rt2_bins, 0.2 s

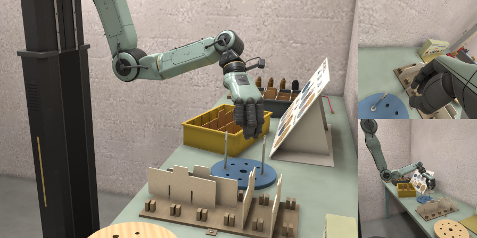R 627 -84 162, 5 -6 -100, 59 -80 8, 16, tips 20 38 148, 31 74 150, 8 73 150, -13 48 80. Base. Camera 912 -1110 541, -42 85 -31, 90 44 0

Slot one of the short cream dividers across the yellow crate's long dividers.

0 117 104 127 129 128 102 220 128 128 128 128 128 128 128 128 128 128 128 128 128 128 128
